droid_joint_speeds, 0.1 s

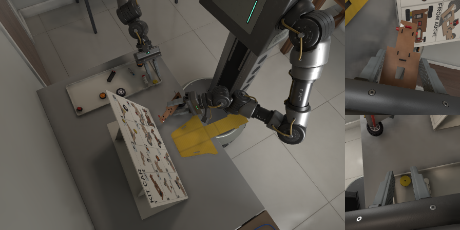R joints 57 49 -90 119 -31 -12 -122, 414 -105 56, 13 72 -68, 98 -17 0, 28. L joints 12 35 -68 122 27 -38 -79, 448 77 50, 77 -50 -40, 22 -37 90, 59. Torso joints 766. Base. Camera 801 436 1032, -31 -31 -90, -79 61 6

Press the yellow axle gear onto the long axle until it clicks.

[-0.08, -0.04, -0.01, -0.09, 0.06, 0.00, -0.10, 0.74, 0.00, 0.00, 0.00, 0.01, 0.01, 0.00, -0.01, 0.49, 0.000, 0.000, 0.000, 0.00]
